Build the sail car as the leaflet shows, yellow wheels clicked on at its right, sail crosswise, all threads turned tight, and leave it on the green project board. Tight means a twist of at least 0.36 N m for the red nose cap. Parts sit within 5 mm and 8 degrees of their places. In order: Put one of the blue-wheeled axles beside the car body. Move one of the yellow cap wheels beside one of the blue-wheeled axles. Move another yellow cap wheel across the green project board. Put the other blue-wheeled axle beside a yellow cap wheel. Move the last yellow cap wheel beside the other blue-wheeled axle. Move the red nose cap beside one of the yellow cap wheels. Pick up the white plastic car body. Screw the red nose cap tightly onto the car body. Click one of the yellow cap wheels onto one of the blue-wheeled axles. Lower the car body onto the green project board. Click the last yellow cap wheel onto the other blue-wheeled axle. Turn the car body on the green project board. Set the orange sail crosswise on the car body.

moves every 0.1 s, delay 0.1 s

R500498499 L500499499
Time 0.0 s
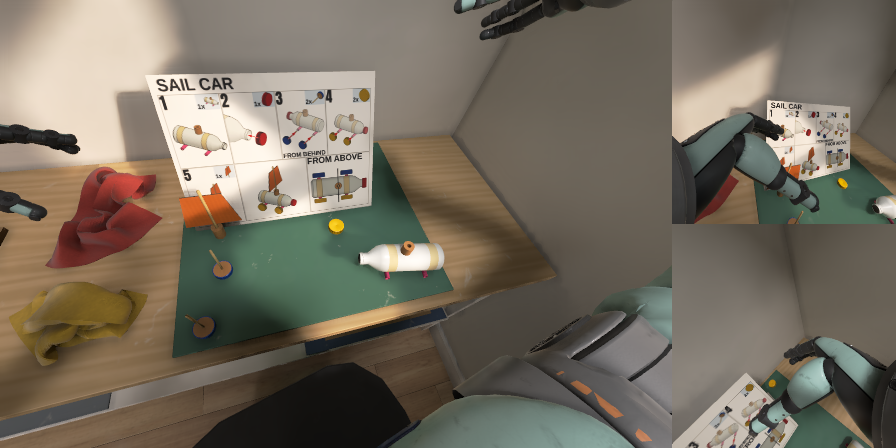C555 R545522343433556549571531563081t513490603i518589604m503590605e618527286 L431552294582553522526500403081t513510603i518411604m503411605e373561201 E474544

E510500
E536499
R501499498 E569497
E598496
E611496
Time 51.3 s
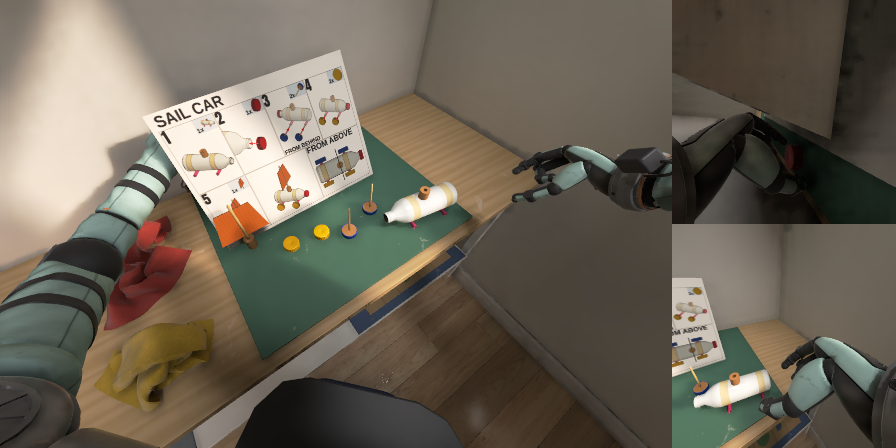C556 R570575319440577523536500593032t513509604i513570605m505537562e623580233 L429622382502586551402511485028t511489604i512434605m505463563e400582286 E511542

Lt501495500i500505500
Lt502496500i501505500
L500499499t502496500i500505500
Lt502496500i500505500
Lt502496500i500504500
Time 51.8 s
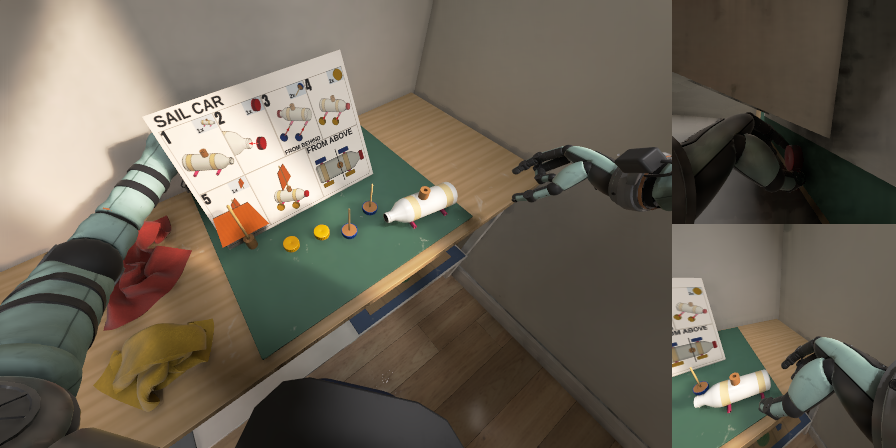C556 R570575319440577523536500593032t513509604i513570605m505537562e623580233 L429622382502586551402511485022t511486604i513440605m505463563e400582286 E511542

Lt502496500i500505500
Lt502496500i500505500
Lt502499500i500502500
Lt502493499i501506498m500500499
Lt502485497i502513496m500500497
Lt503478495i503519493
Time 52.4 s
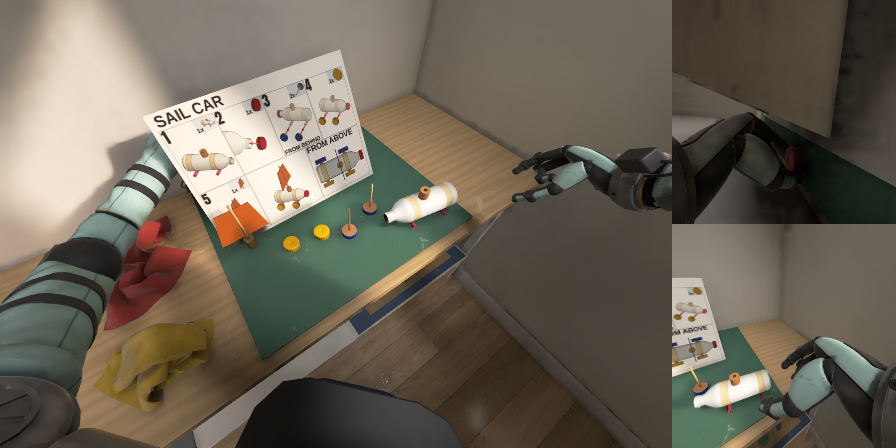C556 R570575319440577523536500593032t513509604i513570605m505537562e623580233 L429622382502586551402511485018t511484604i513445605m505463562e400582286 E511542

Lt503479495i502517494m500500497
Lt502485497i501513496m500500497
Lt502491499i500508499
Lm500500497
Li501508498
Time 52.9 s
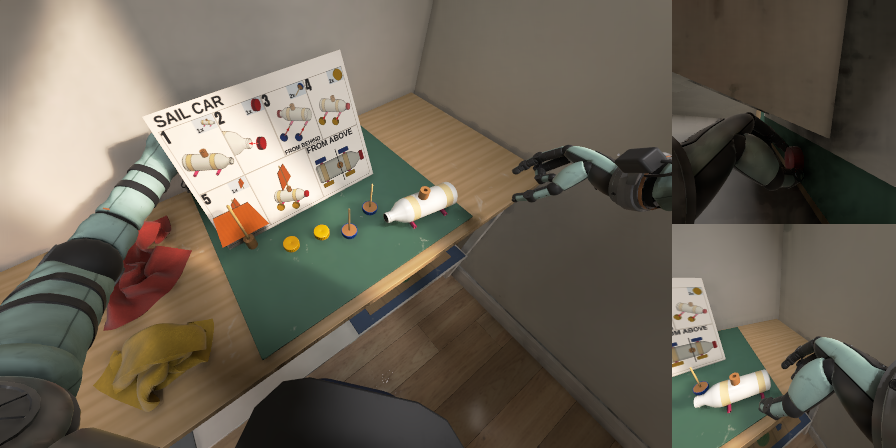C556 R570575319440577523536500593032t513509604i513570605m505537562e623580233 L429622382502586551402511485017t511483604i512444605m505463558e400582286 E511542

L499497499i502509497m500500498
L498495498m500500498
L495492496
L490489492i501508498m500500498
L485488488
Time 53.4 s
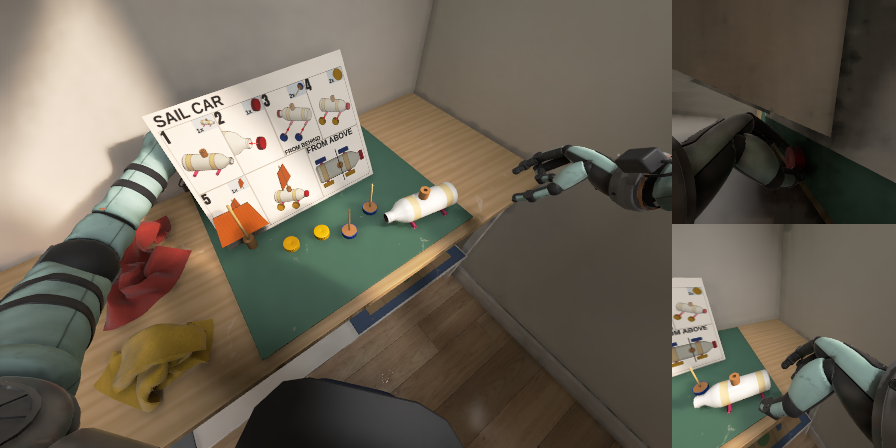C556 R569575319440577523536500593032t513509604i513570605m505537562e623580232 L428620381502586551402511485017t512483605i513444605m505463555e397581284 E511542

L478489484e482494488
L473491481t501489498i501509498m500499499e480493484
L469492479500500500500t501487497i501511497
L466490476500498500500t501485497i502513496
L465488473500496500500t501484496i502516495
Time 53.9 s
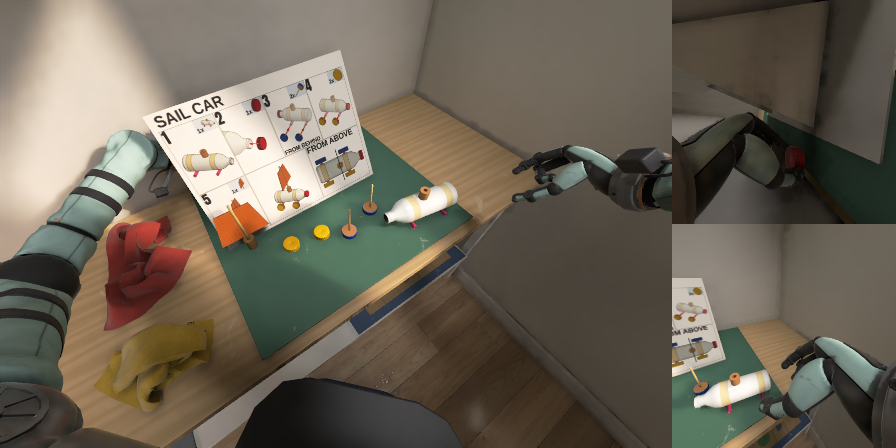C556 R570576319440577523536500593032t513509604i513570605m505537562e623580232 L412615370501586551402511483017t512482604i513444605m505462553e385578274 E511542

L466482470500492500500t501482495i503518494
L468477468500488500500t502480494i503519493
L473474467500485500500
L478473468500483499500t502481495
L485474470500483499500
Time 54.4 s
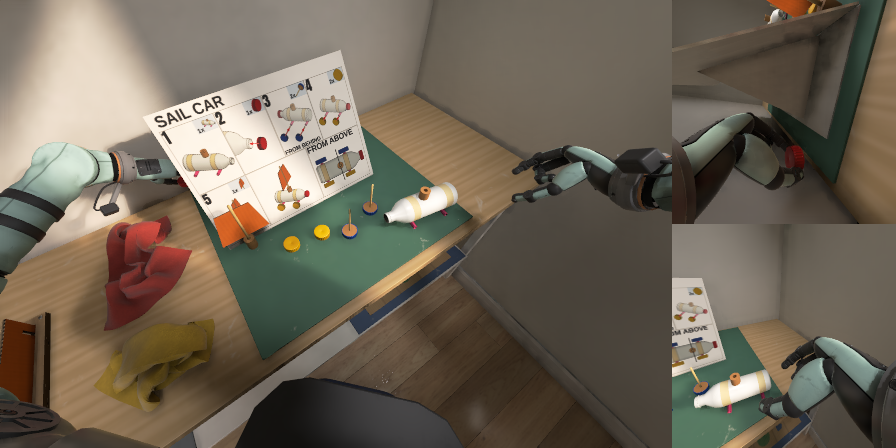C556 R570576319440577523536500593032t513509604i513570605m505537562e623580233 L397605355490586551407511464016t512482604i513444605m505462553e370566252 E511542

L492476473499484500500
L496480479499487500500
L499485486500491500500
L500491491500494500500
hold
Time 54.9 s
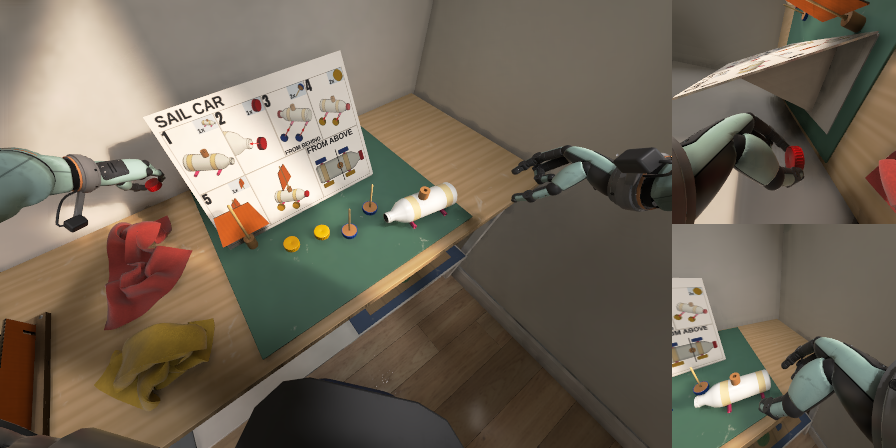C556 R570576319440577523536500593032t513509604i513570605m505537562e623580233 L393595344478586546419511442017t512482604i513444605m505462553e365553241 E511542

Lt501486497i502513496
L500498499t500492498i501508498
hold
R500496498e503492499 L500495498
R500489498e508474495 L500488498501500500500t501491499e500495500
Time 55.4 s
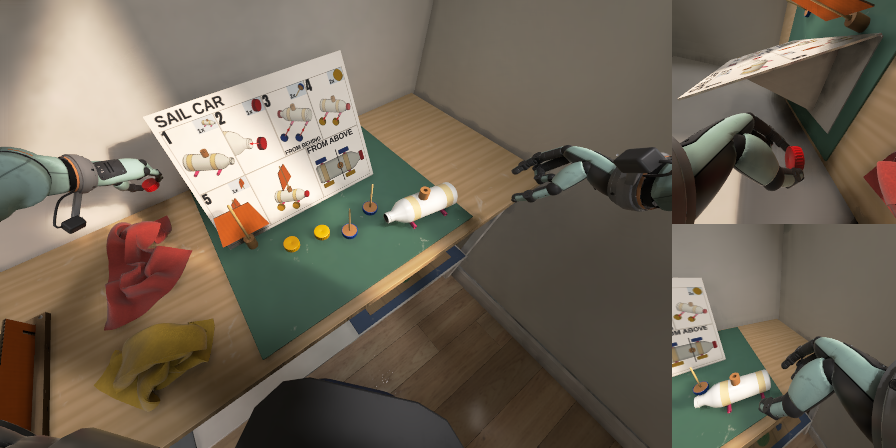C556 R570576319440577523536500593032t513509604i513570605m505537562e624579233 L393595344478586546420511442018t511483604i513444605m505462553e365552240 E511542

R500480498501500500500e509459491 L500480498e500490500
R501474497e507453490 L500474498e500484500
R501471497e505453493 L500471497e500480501
R501473498e503460495 L501474498e500480501
R501478500e500468496 L501478500e501481502
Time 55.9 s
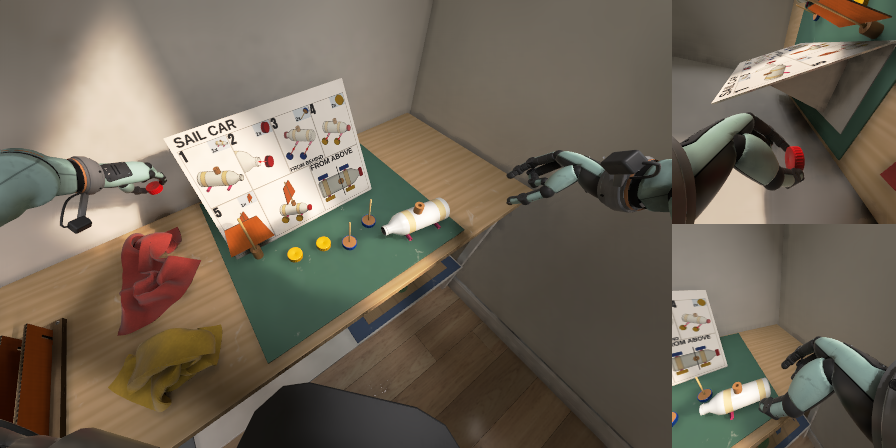C553 R571575325440577524536499593032t513509604i513570605m505537562e629567235 L394595350478586547419512442018t511483604i513444605m505462553e366556247 E511542

R500479500e499470497 L500478500e501481501
R500479500e499470497 L500478499e501481501
R501480499e499471497 L501480498e501482501
R501481499e499472497 L501481499e501483501
R501485499e498475497 L500484499e502486502
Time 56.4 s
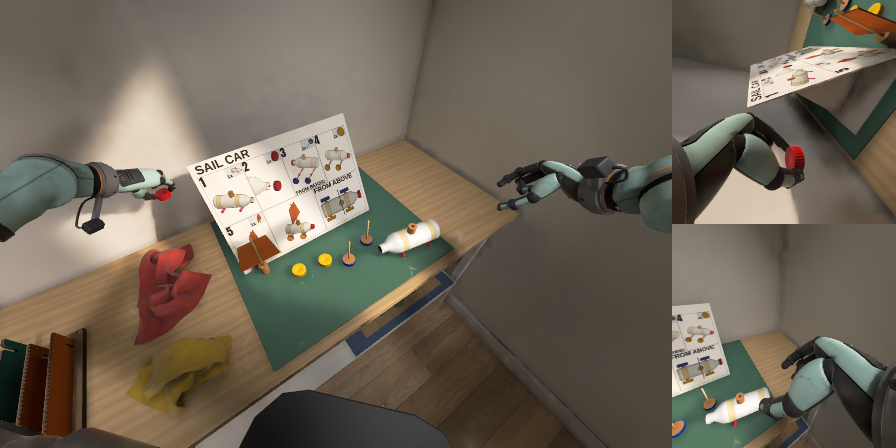C549 R572578333440577524536499593032t513509604i513570605m505537562e630566240 L396598358478586547419512442018t511483604i513444605m505462553e368560254 E511542

R501492500499500500500e498481498 Le502491502
Re499491500 L501498499
R500500499
hold
hold
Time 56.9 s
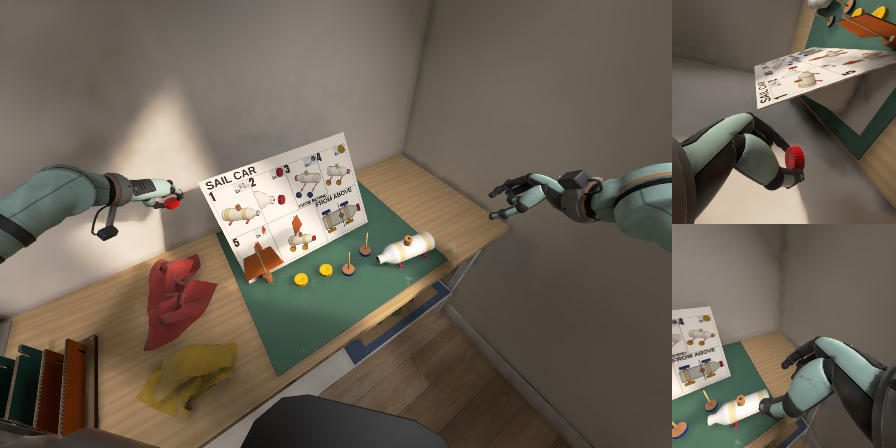C548 R573582335440577523536500593032t513509604i513570605m505537562e630566241 L396602360478586547419511442018t511483604i513444605m505462553e369563257 E511542

hold
Re498507502
R500498499e493522504 L500497499
Re488533506
Re485536507
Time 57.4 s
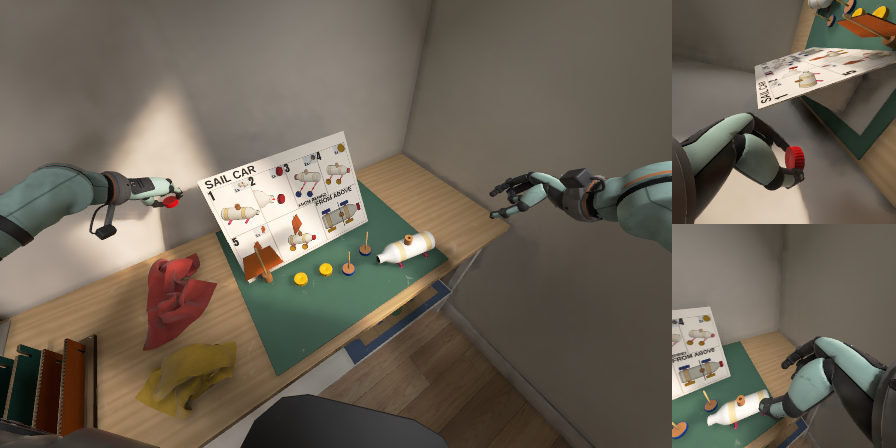C548 R573582335440577523536500593032t513509604i513570605m505537562e627574243 L396601360478586547419511442018t511483604i513444605m505462553e369563257 E511542

Re482536508
Re486525506
hold
hold
hold
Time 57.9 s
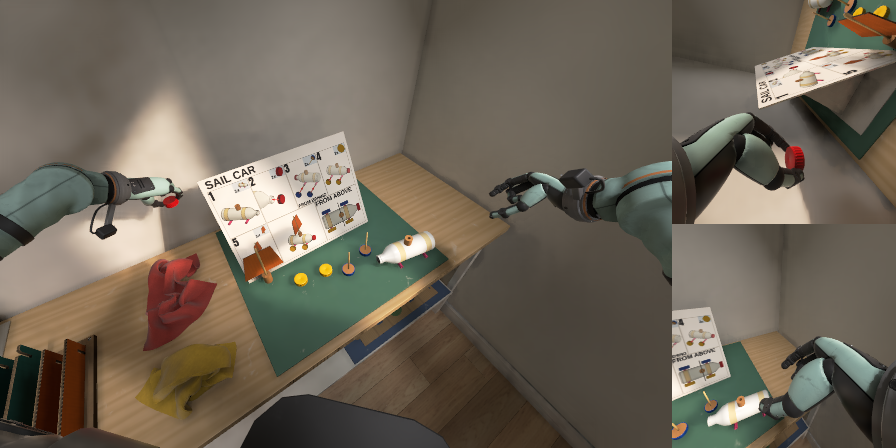C548 R573582335440577523536500593032t513509604i513570605m505537562e622584245 L396601360478586547419511442018t511483604i513444605m505462553e369563257 E511542

B500498502
B500492510
B501484522
L503496498500500500500 B502475533
L504496498 B503466543
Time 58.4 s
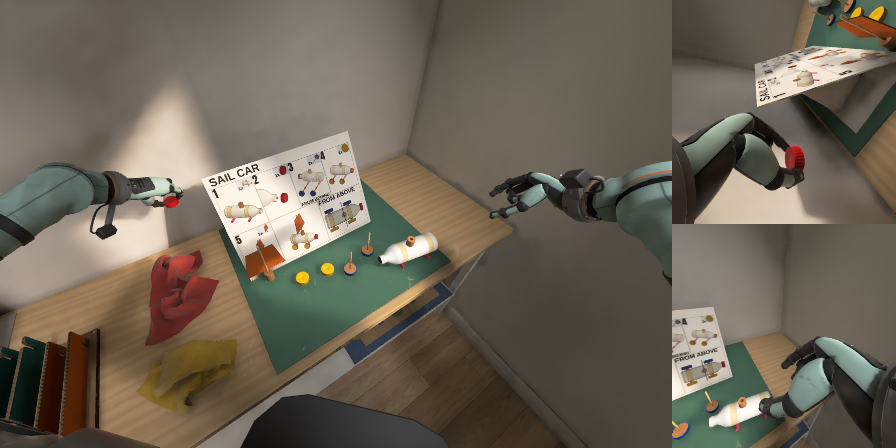C548 R574582335440577523536500593032t513509604i513570605m505537562e624584244 L397602360479586547419512442018t511483604i513444605m505462553e371563257 E511542

B504459553
B505453561
R501499499 B506449568
Lt502490498i501508498 B507445573
B507442576
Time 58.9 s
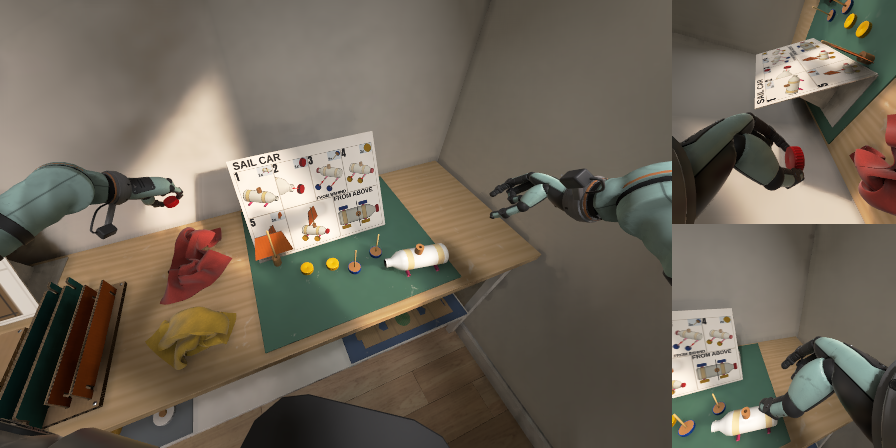C548 R573582335440577523536500593032t513509604i513570605m505537562e622584245 L396601360479586547419512442018t511483604i513444605m505462553e370563257 E511542

B507441577
B507441577
B507443575
B506446571
B505451565
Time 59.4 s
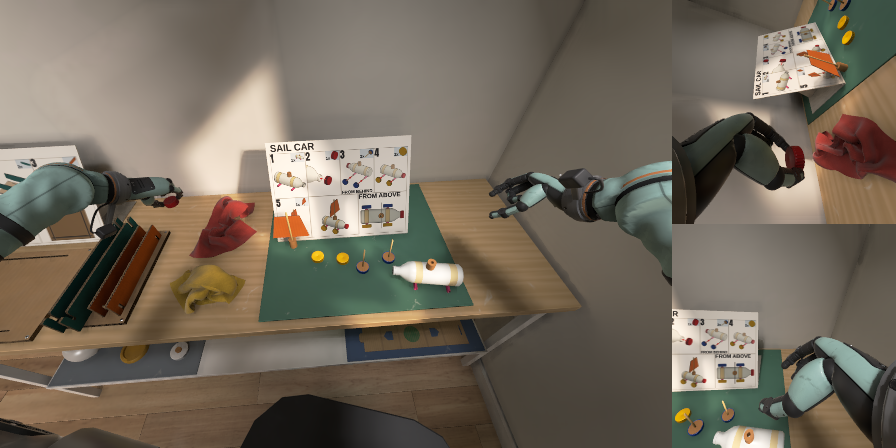C548 R573582335440577523536500593032t513509604i513570605m505537562e621584245 L396601360479586547419512442017t512483604i513444605m505462553e369563258 E511542

B505456558
B504462550
B503470540
B502478529
B501486518
